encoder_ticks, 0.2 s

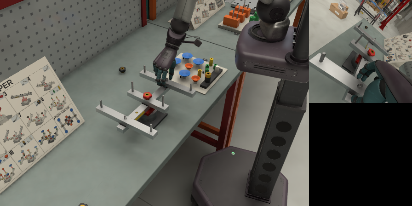R joints -18 48 -12 120 -82 -42 22, 410 153 106, 0 -1 -100, 25 97 -1, 42, tips 15 18 124, 23 75 125, 6 75 126, -10 41 66, -21 39 60. Torso joints 864. Base. Camera 81 1179 909, 27 -71 -65, -94 -35 0
1845,2597,1910,3411,1114,1572,2302,42,15,18,124,23,75,125,6,75,126,-10,41,66,-21,39,60,864,0,0,2048

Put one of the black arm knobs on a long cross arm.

1838,2499,1881,3415,1011,1577,2452,42,14,18,124,23,75,125,6,75,126,-10,40,66,-21,39,60,864,0,0,2048
